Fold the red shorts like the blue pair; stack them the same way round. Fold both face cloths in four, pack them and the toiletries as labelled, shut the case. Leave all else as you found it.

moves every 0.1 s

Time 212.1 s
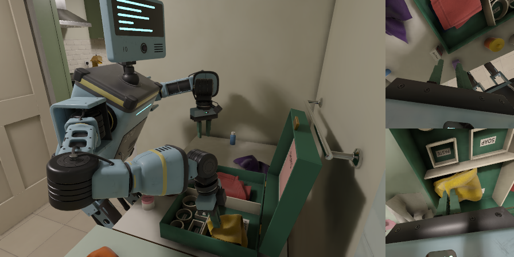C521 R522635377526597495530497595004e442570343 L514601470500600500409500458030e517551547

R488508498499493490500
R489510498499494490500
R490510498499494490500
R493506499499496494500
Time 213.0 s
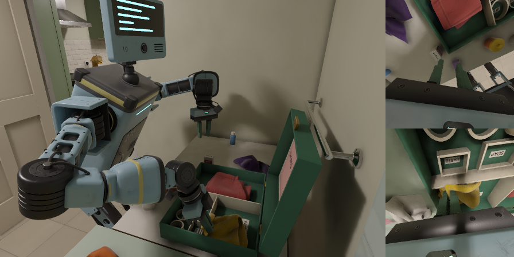C521 R518638376542591496520495598004e429572339 L515601470500600500409500458030e517551547

R501494500499500495500
R502491500498500493500
R503490500498500492500
R504490500498501492500
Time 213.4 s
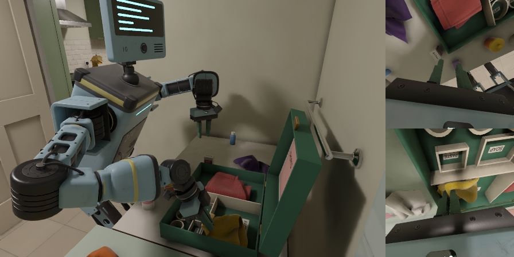C521 R518635376550586494519495598004e426572339 L514601470500600500409500458030e517551547

R504489500498501492500
R504489500498500492500
R503491500498500493500
R501495500499500496500
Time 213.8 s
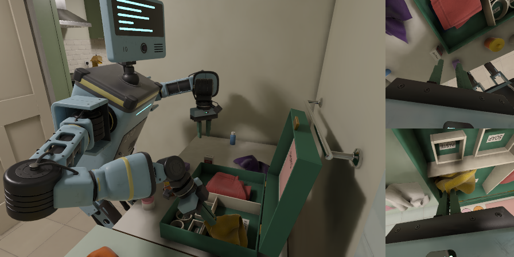C521 R520630376560579491520496598004e423572338 L514601470500600500409500458030e517551547

R500498500
hold
hold
R501500500500500500526
hold
